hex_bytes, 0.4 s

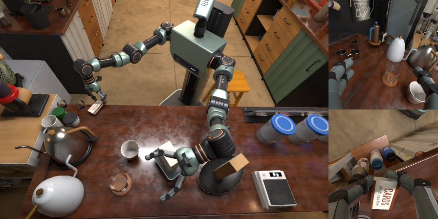R -353 816 568, 10 98 -16, 95 -14 -29, 35, tips 0 -26 145, 12 13 143, -12 40 147. L 9 563 92, -84 41 -35, -42 -9 90, 117, tips 0 68 145, 12 -66 147, -12 -66 147. Camera 847, 5 84 53, 100 -6 0

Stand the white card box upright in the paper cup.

78D9757465D776FAC0D4A8008117FB8008008008007D37F5800802801800800800133800800800800800800800800800
